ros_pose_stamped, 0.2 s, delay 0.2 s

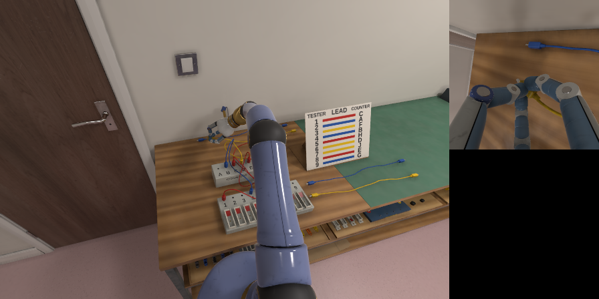R 749 0 882, 37 58 -72, -29 -67 -69, 1, tips 0 -3 141, 11 2 144, -12 2 145. Base. Head -15 44. Camera 20 130 1509, 70 -19 -69, -26 -97 0
pose: {position: {x: 0.7494, y: -0.0004, z: 0.8821}, orientation: {x: -0.905, y: 0.209, z: -0.125, w: 0.350}}
gripper: {position: 0.0015}
thumb: {thumb_x: 0.0000, thumb_y: -0.0026, thumb_z: 0.1409}
index: {index_x: 0.0111, index_y: 0.0023, index_z: 0.1444}
middle: {middle_x: -0.0121, middle_y: 0.0023, middle_z: 0.1447}
base: {forward: 0.0000, left: 0.0000, turn_left: 0.000}
head: {pan: -0.264, tilt: 0.766}

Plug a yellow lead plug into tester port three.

pose: {position: {x: 0.6998, y: -0.0085, z: 0.9514}, orientation: {x: -0.950, y: 0.024, z: -0.156, w: 0.271}}
gripper: {position: 0.0125}
thumb: {thumb_x: 0.0000, thumb_y: 0.0074, thumb_z: 0.1349}
index: {index_x: -0.0164, index_y: -0.0081, index_z: 0.1245}
middle: {middle_x: 0.0159, middle_y: -0.0077, middle_z: 0.1237}
base: {forward: -0.0001, left: 0.0000, turn_left: 0.000}
